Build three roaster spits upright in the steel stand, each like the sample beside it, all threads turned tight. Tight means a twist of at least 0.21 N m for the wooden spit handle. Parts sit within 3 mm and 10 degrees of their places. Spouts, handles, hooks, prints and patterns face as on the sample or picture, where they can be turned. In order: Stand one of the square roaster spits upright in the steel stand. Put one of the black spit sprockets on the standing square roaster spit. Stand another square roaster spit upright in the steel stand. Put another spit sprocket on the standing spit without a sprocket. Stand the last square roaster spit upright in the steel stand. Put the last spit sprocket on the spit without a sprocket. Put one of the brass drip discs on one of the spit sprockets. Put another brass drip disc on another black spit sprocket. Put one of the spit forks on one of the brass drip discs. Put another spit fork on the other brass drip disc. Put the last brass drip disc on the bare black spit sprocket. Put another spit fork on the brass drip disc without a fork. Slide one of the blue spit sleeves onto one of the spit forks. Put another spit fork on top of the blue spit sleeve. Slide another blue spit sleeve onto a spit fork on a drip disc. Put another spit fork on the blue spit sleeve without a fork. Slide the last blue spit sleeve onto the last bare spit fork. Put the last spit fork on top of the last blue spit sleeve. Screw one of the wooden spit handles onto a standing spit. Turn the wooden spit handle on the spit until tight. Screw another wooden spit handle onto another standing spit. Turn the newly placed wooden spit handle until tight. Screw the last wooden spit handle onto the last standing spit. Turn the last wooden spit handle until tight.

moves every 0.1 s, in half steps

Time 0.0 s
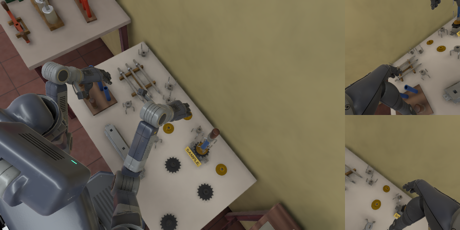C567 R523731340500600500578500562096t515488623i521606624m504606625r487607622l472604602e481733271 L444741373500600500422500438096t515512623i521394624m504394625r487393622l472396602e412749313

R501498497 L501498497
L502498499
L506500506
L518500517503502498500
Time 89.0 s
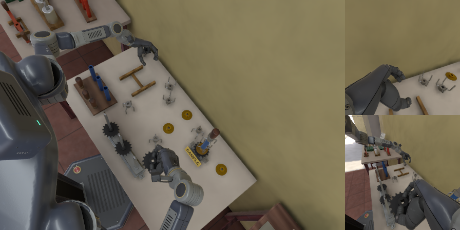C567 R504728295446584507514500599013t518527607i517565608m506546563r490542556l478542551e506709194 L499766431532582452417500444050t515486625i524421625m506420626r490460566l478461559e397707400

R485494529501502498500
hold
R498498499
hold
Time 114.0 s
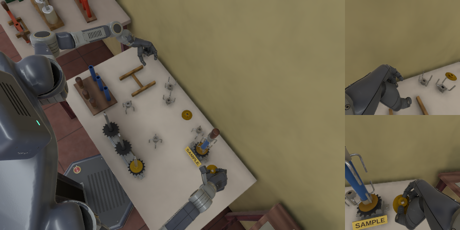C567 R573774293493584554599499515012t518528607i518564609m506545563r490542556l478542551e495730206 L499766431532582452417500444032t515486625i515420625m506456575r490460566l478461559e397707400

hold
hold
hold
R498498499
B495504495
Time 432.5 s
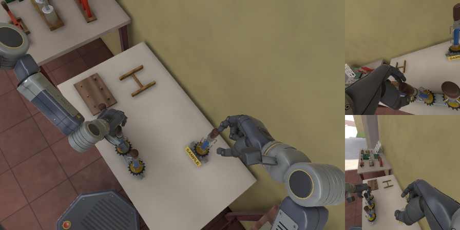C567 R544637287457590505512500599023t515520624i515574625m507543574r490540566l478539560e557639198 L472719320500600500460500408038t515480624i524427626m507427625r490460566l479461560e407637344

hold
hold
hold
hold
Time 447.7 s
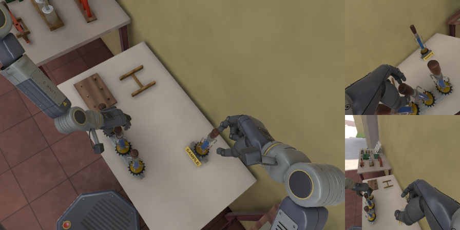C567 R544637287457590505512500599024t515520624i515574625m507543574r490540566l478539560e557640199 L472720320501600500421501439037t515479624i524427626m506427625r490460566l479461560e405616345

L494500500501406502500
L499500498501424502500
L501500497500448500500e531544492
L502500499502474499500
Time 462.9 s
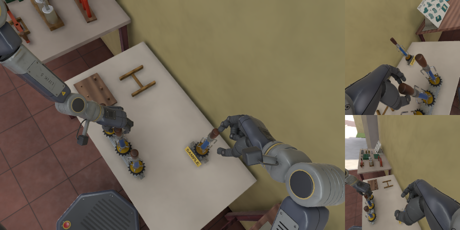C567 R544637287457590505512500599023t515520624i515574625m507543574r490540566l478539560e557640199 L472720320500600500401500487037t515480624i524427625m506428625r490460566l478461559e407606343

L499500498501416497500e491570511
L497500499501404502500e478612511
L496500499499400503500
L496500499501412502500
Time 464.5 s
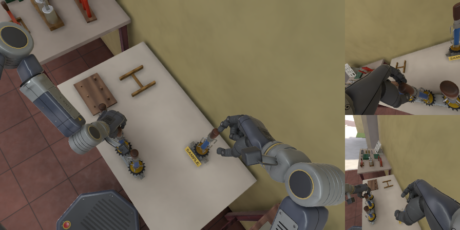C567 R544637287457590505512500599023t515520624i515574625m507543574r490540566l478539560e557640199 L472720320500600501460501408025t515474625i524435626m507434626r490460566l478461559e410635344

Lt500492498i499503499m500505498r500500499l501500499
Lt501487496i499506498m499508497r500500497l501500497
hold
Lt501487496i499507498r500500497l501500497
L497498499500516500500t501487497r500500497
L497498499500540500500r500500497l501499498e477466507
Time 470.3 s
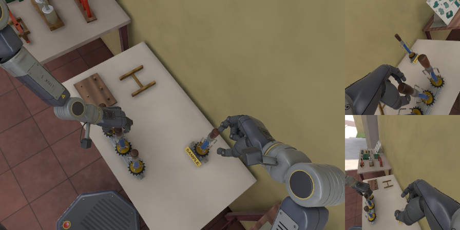C567 R544637287457590505512500599023t515520624i515574625m507543574r490540566l478539560e557640198 L472720320501600500404501473037t516479625i524427625m506427625r490460566l479461560e407608344

L500500500501414497500e475594514
L496502499500400500500e481630506
L496500501499396503500
L497500499501410502500
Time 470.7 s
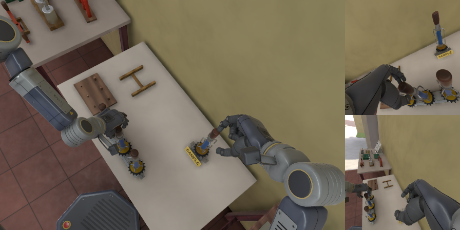C567 R543637287458590505512500599023t515520624i515574625m507543574r490540566l478539560e557640198 L471720320500600499447499415037t516479625i524427625m506427625r490460566l479461560e404631345

L499500498503430501500e542562487
L500498500502456499500
hold
hold
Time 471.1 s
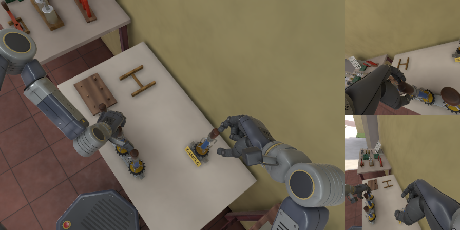C567 R544637287457590505512500599023t515520624i515574625m507543574r490540566l478539560e557640198 L471720319500600500471500404037t516479625i524427625m506427625r490460566l479461560e410640343

hold
L498500501500500500500
hold
Lt499494500i500505500m500504500
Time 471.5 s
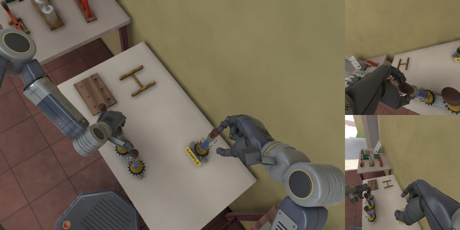C567 R544637287457590505512500599023t515520624i515574625m507543574r490540566l478539560e557640198 L471720320500600500471500404036t516479625i524427625m506427625r490460566l479461560e410640342

hold
Lt500495500i500505500m500504500
Lt500495500i500505500m500504500
Lt500495500i500505500m500504500
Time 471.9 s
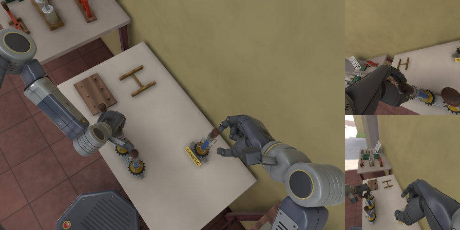C567 R544637287457590505512500599023t515520624i515574625m507543574r490540566l478539560e557640198 L472720320500600500471500404025t515473625i524434626m506433625r490460566l479461560e410640342

Lt500500499i499500500m500504501
Lt501490497i499506498m500503499
Lt503474491i498513496m500510496r500500497l500500498
Lt504465486i498517494m500514493l501500497
Li497517494r500500497
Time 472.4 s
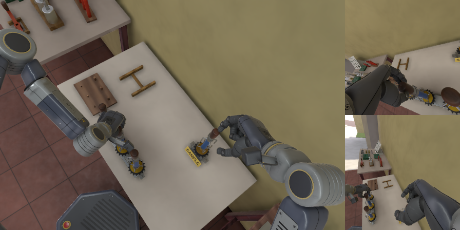C567 R544637287457590505512500599023t515520624i515574625m507543574r490540566l478539560e557640198 L472720320500600500471500404021t515470624i524434625m506434625r490460563l479461557e410640342

L497498499500506500500t503467486i497518494m499515493r500500497l501499497
L497498499500528500500
L498498501500554500500r500500497l500500498e469450514
L496498499500578500500t503466485i497519493m500516493r500499497l500500498e457426516
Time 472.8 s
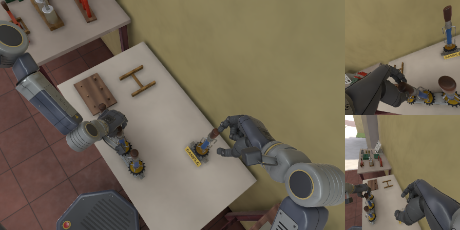C567 R544637287457590505512500599023t515520624i515574625m507543574r490540566l478539560e557640198 L472720320500600500445500416021t515470624i524434625m505434625r490460560l479460554e407635344

L496498499500594500500t504465484i497520493l500500498
L497498499499600498500t504463483m500517492r500499498l500499498e439430505
L497498499499602498500r500499498l500499498
L497498499500602500500
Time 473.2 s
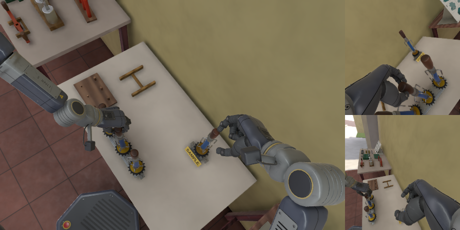C567 R543637287457590505512500599023t515520624i515574625m507543574r490540566l478539560e557640198 L471720320500600500403500477021t515470624i524435625m506434625r490458557l478459552e397619345

L499498498500600500500r499499499l500499499
L501498497499600498500
L499498498500602500500e544476494
L499498496498602501500
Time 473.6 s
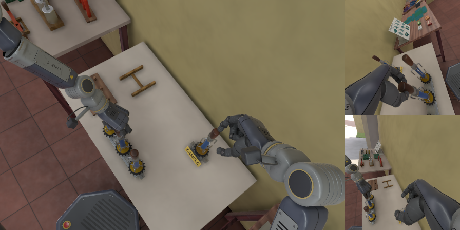C567 R544637287457590505512500599023t515520624i515574625m507543574r490540566l478539560e557640198 L472720320500600501415500552021t515470624i524435625m506434625r490458556l478458551e403608344

L499498496498600501500e532532502
L498498494498600501500e519562507
L496498495500600500500e516574505
L497498499500600500500e540570500
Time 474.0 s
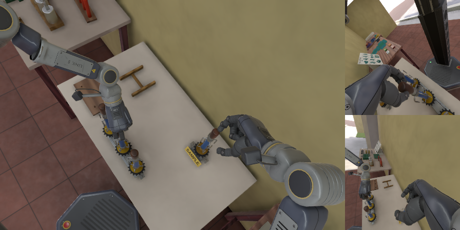C567 R544637288457590505512500599023t515520624i515574625m507543574r490540566l478539560e557640198 L471720320501600501475500597021t515470624i524435625m506434625r490458556l478458551e409618345

L499500498501600502500
L500500494501600502500
L500498494498598501500
L498498494498588501500e564518476
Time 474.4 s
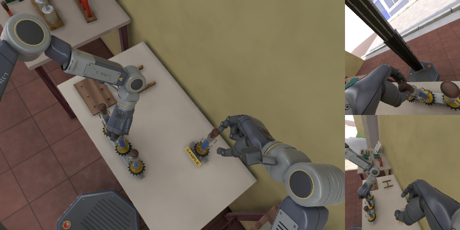C567 R544637287457590505512500599023t515520624i515574625m507543574r490540566l478539560e557640198 L472720320500600500547500588021t518470624i524434626m506435625r490458556l478458551e425624341

L494498495500574500500
L492500496500562500500t498463483r500499499
L493498498501552502500
L495498497501542502500
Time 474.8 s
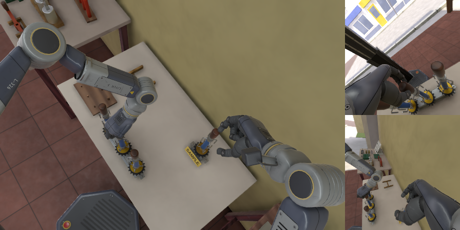C567 R544637287457590505512500599023t515520624i515574625m507543574r490540566l478539560e557639198 L472720320500600500581500559020t521471624i523434626m506436624r490457556l478458551e434625337

L495498497500530500500t495463482i498521492m500514493
L496498499500516500500
Lt493463482
hold
Lt492464483i496520493
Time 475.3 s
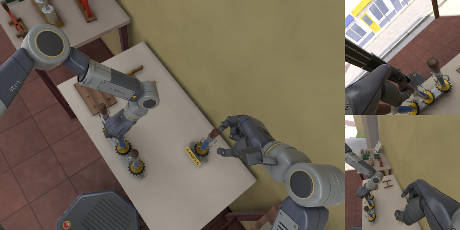C567 R544637287457590505512500599023t515520624i515574625m507543574r490540566l478539560e557639198 L472720320500600500586500551019t521470624i525435625m505436624r490457556l478458551e437624336

Lt497476491i497513496m501509496
Lt498494498i500503499m500502499
L497498499500500500500t500501500i501499500m500499500
Lt500502500i501498500m500498500
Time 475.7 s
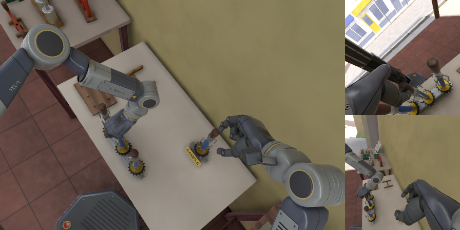C567 R544637287457590505512500599023t515520624i515574625m507543574r490540566l478539560e557639198 L472720320499600500586501551023t522472624i525433626m505435625r490457556l478458551e437624336

L497500499499498498500t500502500i500496500m500497500
Lt499505500i500495500m500495500r500500501l500500501
L497500499500492500500t495508500i499495500m500492501r500502504l501502503
L497498499500472500500t495505500m501496501r500501503l501503504
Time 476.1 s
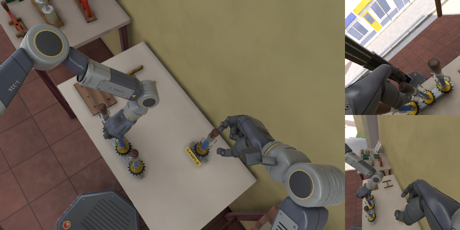C567 R544637287457590505512500599023t515520624i515574625m507543574r490540566l478539560e557639198 L472720320500600500583500556036t519479624i525428626m505428625r490459558l478459553e436625336

L496498499500448500500t495502500i499499500m501498500r500502506l500501504
L496500499500428500500m501500500l500500503
L496500501500416500500r500500504l500500503
L496498501501412497500r500500502
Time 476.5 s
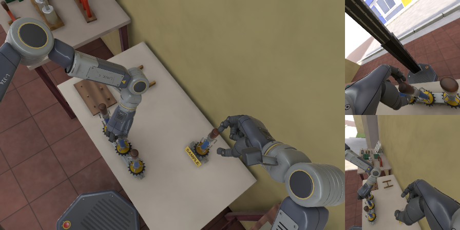C567 R544637287457590505512500599024t515520624i515574625m507543574r490540566l478539560e557639198 L472721320499600500540500592037t516479624i524427626m506427625r490459564l478460557e426626340

L496498499501410497500r500500502l501500502
L497498499499410498500r500500502
L497498499499410498500
L497498499500410500500r500500501l500501501
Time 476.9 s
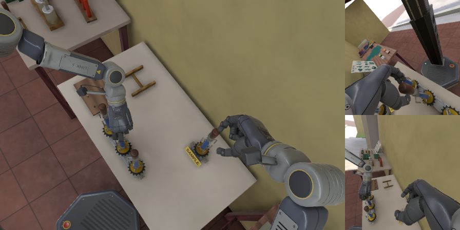C567 R544637287457590505512500599023t515520624i515574625m507543574r490540566l478539560e557639198 L472720320500600501472499596037t516479624i524427626m506427625r490460566l479460559e408625345

L497500499500412500500
L497500499499412498500
L497498499499416498500
L497498499499430498500
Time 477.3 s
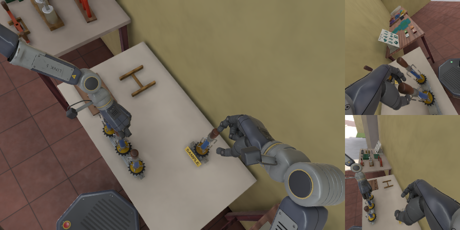C567 R543637287457590505512500599023t515520624i515574625m507543574r490540566l478539560e557639198 L472720320500600500420500560037t516479624i524427626m506427625r490460566l478461560e395619345

L499498498500450500500
L500498500500476500500
hold
hold
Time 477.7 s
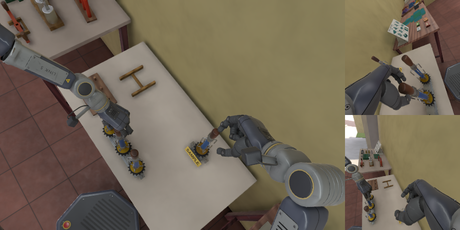C567 R544637287457590505512500599023t515520624i515574625m507543574r490540566l478539560e557639198 L472720320500600500411500546037t516479624i524427626m506427625r490460566l478461560e395615345

L497500499502500499500
L497500499
hold
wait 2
L501500497
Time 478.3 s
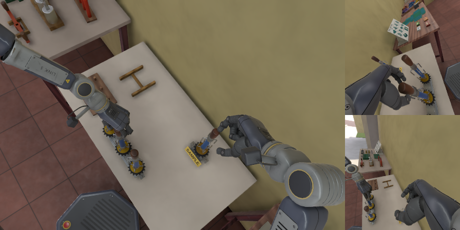C567 R544637287457590505512500599023t515520624i515574625m507543574r490540566l478539560e557639198 L472720320500600500411500545037t516479624i524427626m506427625r490460566l478461560e396615345

hold
hold
Lt499498500i500502500m500502500
Lt499495500i500506500m500505500
